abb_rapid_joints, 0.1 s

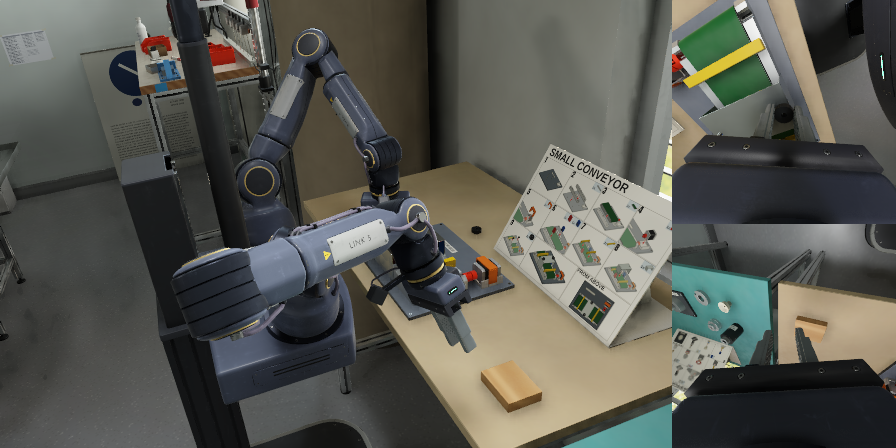R joints -52 -47 -54 140 -81 76 18, 257 -413 186, 28 -32 -91, -12 93 -36, 32. L joints 0 38 37 123 127 -52 -42, 330 53 112, 1 0 -100, -88 48 0, 26. Torso joints 577. Base. Camera -95 -1020 789, 24 85 -47, 94 -32 -11
T_ROB_R: MoveAbsJ [-52.2,-46.8,-54.3,140.2,-81.3,75.7,18.0], vmax, fine, tool0;
T_ROB_R: g_MoveTo 31.7;
T_ROB_L: MoveAbsJ [-0.3,38.0,36.9,123.0,127.4,-51.8,-42.4], vmax, fine, tool0;
T_ROB_L: g_MoveTo 26.3;
Set_torso [576.9];
Set_base [0.0,0.0,0.0];

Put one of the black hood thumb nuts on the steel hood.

T_ROB_R: MoveAbsJ [-52.2,-46.8,-54.3,140.2,-81.2,75.7,18.0], vmax, fine, tool0;
T_ROB_L: MoveAbsJ [3.9,40.5,41.9,122.8,124.0,-54.9,-67.0], vmax, fine, tool0;
T_ROB_L: g_MoveTo 0.1;
Set_base [-0.1,0.0,0.0];
